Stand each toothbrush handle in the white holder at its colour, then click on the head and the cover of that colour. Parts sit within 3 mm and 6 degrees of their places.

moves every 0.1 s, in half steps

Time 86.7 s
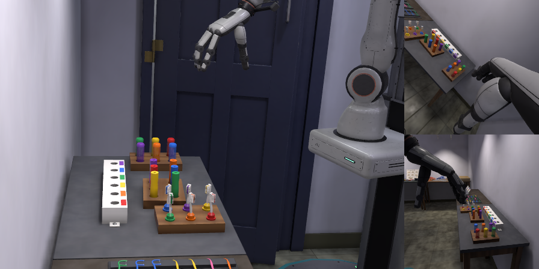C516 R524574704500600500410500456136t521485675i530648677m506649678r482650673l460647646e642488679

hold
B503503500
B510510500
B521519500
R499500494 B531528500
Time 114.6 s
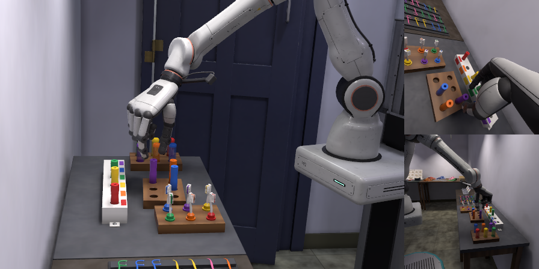C516 R474621607500600500435500424025t521534677i522599678m509562606r486558594l470555584e577498632

R501508498t500505500i499494500
R503518500
R503528500t500505500i500494500
R502530501t500504500i501493500
R502526501t500504500i501493500
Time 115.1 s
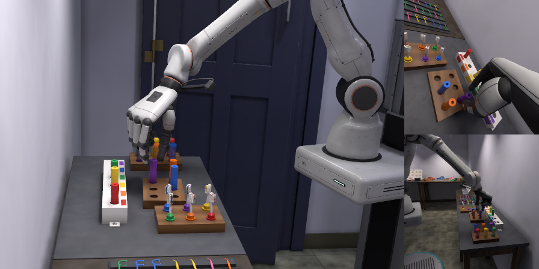C516 R474626607500600500435500424016t521540677i522592679m509562606r486558594l470555584e574499632

R502516501t500504500i501493500
R503506500t500504500i500493500
Rt500504500i500494500
Rt500504500i501493500
Rt500502500i501496499
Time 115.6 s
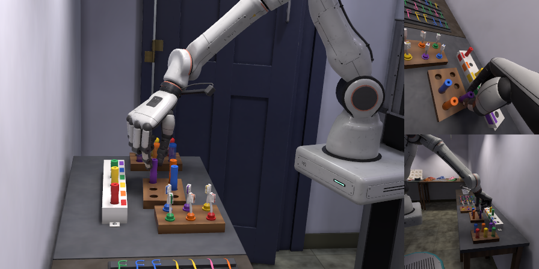C516 R474629607500600500435500424007t522544677i522583679m509562606r486558594l470555584e573500632

Rt500508498i501491497m500500497r500500498l500500498
R502500501t501514496i502487495m500499495r500500496l501500496
Rt501516495i502485495r500500496
R502494501t502517495i503484494m500500495r500500496l501501496
R502474501m500500495r500500496l501501496
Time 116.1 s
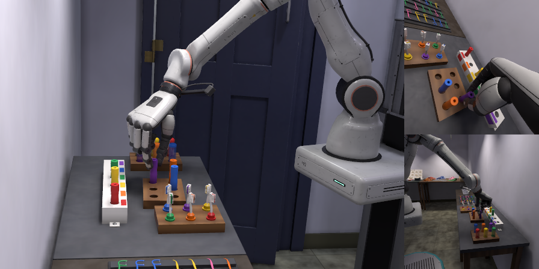C516 R474629607500600500435500424004t521546676i523581678m509561600r486557589l470556580e573500632

R499448502r500500496
R486424512i502484495m500500496r499501496l500501497
R467414525m500500496r499501496l500501497
R443430545
R423458558m500500496r500501496l500501497
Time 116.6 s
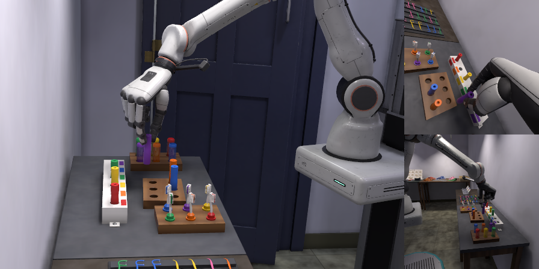C516 R467611612499600500435500424004t521546677i523581679m509562594r486558583l470557575e576498634

R414486564
R413502565t503516496m500501497r500502498l500501498
R424522556
R440536545m500502498r499502499l500501499
R464538528
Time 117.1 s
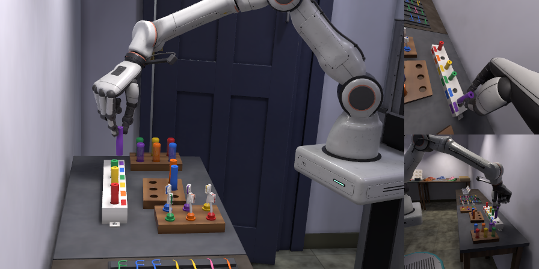C516 R446614628501600500435501424005t521545677i523581679m509563590r486560580l469559572e558512641

R486532512
R499516502
hold
R501496498
hold
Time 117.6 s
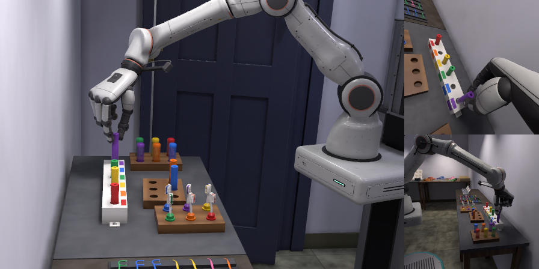C516 R443618629500600500435500424006t521545677i523581679m509564589r485561580l469559572e555514642

hold
R501500498
R500502497
R500510497
R501514498
R503510500t504516495
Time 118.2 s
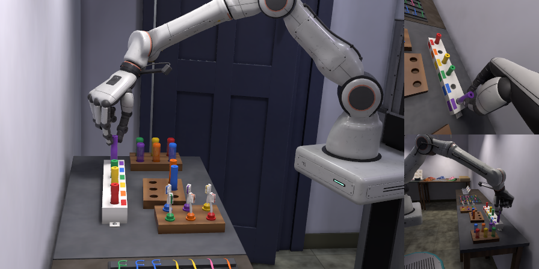C516 R443621629500600500435500424006t521545677i523581679m509564589r485561580l469559572e554515642

hold
hold
R503520500t503512497i502488496
R503540500t501504499i501496499
R503540500t499500500i500501500
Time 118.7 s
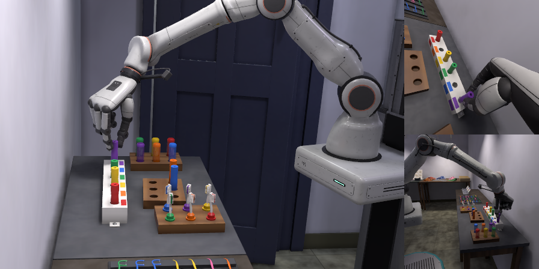C516 R443626629500600500435500424006t522545677i523581679m509564589r485561580l469559572e553517642

R502524501t500499500i500501500
R503510500t500498500i500502500
R503498500t500498500i499502500
R503480500t500495500i499507500m500499502r500499502l500499502
R508466496t500490500i499513499m500501505r501496505
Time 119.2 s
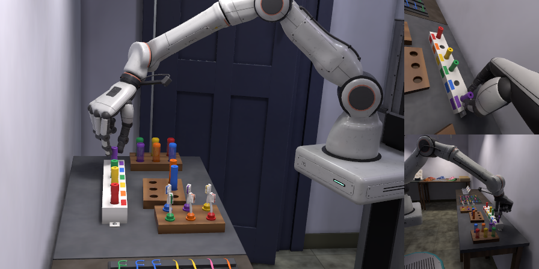C516 R443628629500600500435500424010t521542677i522584679m509564589r485561580l469559572e552517642

R530460480t500490500i499514499m500500507r500498508l501497507
R557462460t500494500m500496508r500499506l501499504
R577472445t500500499m499498509r500500504l501498507
R586484439t500502500m499499507r500500503l501499506
R589492436m499502505r500500503
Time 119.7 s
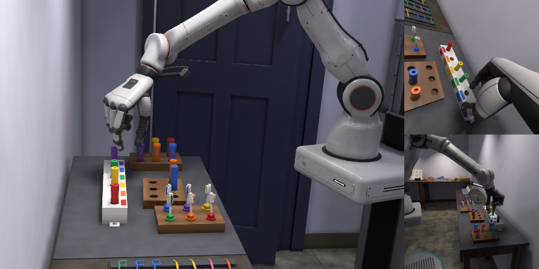C516 R458620618499600500435499424025t521534676i521600678m509561602r486557589l469556581e566505637

R589494439i500499500m500500503r500500503
R590496437m500500502r500500503l501500502
R588498438r500500503
R582500441
R571500450
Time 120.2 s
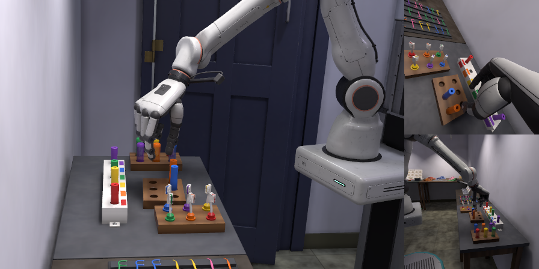C516 R481619602499600500435500424025t521535677i521599678m509561605r486558593l470556585e584494630

R553504464
R533506479
R514506491
hold
hold
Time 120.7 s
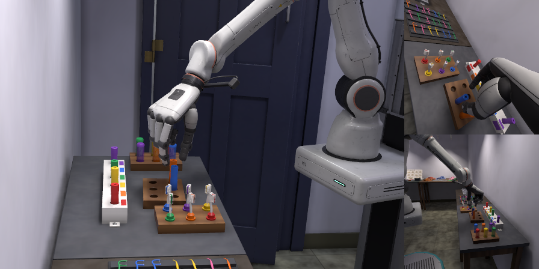C516 R489621596500600500435500424024t521535677i521599678m509561605r486558594l470556585e589493629

R502498501
R502500501t500503500i500497500
R502508501t500505500i500495500
R500518500t500505500i500495500
R500528500t500505500i500495500
